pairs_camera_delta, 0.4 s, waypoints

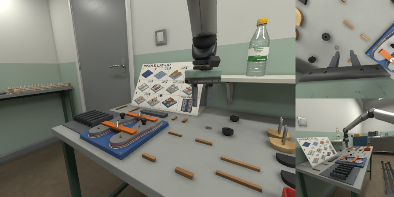R 193 18 496, 3 98 21, -100 4 -5, 34. Base. Camera 222, -3 -98 -22

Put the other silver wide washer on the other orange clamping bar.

position x=+44 y=+51 z=+27 rotation rx=+0.5 ry=+9.9 rz=+1.5 | base forward=+0 left=+0 turn_left=+0.0
